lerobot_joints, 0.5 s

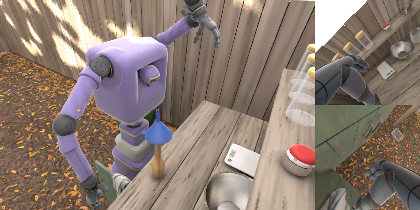R joints 43 65 -114 67 99 -23 89, 231 -531 727, -8 60 -80, -2 -80 -60, 64, tips 17 0 106, 26 80 107, 7 80 107. L joints 129 14 -80 79 88 -99 64, 470 39 1461, 0 0 -100, -100 1 0, 83, tips 17 11 104, 26 -92 107, 7 -92 107. Torso joints 471. Camera 754 -744 1685, -47 67 -58, 82 58 0
{"right_j1.pos": 43.1, "right_j2.pos": 65.2, "right_j3.pos": -113.6, "right_j4.pos": 66.9, "right_j5.pos": 98.7, "right_j6.pos": -23.5, "right_j7.pos": 89.0, "right_grip.pos": 78, "right_thumb_x.pos": 16.9, "right_thumb_y.pos": 0.1, "right_thumb_z.pos": 105.7, "right_index_x.pos": 26.3, "right_index_y.pos": 79.9, "right_index_z.pos": 106.5, "right_middle_x.pos": 7.2, "right_middle_y.pos": 79.9, "right_middle_z.pos": 106.5, "left_j1.pos": 128.8, "left_j2.pos": 14.1, "left_j3.pos": -80.4, "left_j4.pos": 78.9, "left_j5.pos": 88.1, "left_j6.pos": -99.2, "left_j7.pos": 64.3, "left_grip.pos": 100, "left_thumb_x.pos": 16.8, "left_thumb_y.pos": 10.8, "left_thumb_z.pos": 104.2, "left_index_x.pos": 26.3, "left_index_y.pos": -91.8, "left_index_z.pos": 106.6, "left_middle_x.pos": 7.2, "left_middle_y.pos": -91.8, "left_middle_z.pos": 106.6, "t1.pos": 470.8}

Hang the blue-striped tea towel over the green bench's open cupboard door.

{"right_j1.pos": 44.8, "right_j2.pos": 68.7, "right_j3.pos": -111.5, "right_j4.pos": 69.6, "right_j5.pos": 100.9, "right_j6.pos": -27.5, "right_j7.pos": 84.6, "right_grip.pos": 77, "right_thumb_x.pos": 16.9, "right_thumb_y.pos": 0.2, "right_thumb_z.pos": 105.8, "right_index_x.pos": 26.3, "right_index_y.pos": 80.1, "right_index_z.pos": 106.5, "right_middle_x.pos": 7.2, "right_middle_y.pos": 80.1, "right_middle_z.pos": 106.5, "left_j1.pos": 128.8, "left_j2.pos": 14.1, "left_j3.pos": -80.4, "left_j4.pos": 78.9, "left_j5.pos": 88.1, "left_j6.pos": -99.2, "left_j7.pos": 64.3, "left_grip.pos": 100, "left_thumb_x.pos": 16.8, "left_thumb_y.pos": 10.8, "left_thumb_z.pos": 104.2, "left_index_x.pos": 26.3, "left_index_y.pos": -91.8, "left_index_z.pos": 106.6, "left_middle_x.pos": 7.2, "left_middle_y.pos": -91.8, "left_middle_z.pos": 106.6, "t1.pos": 470.7}
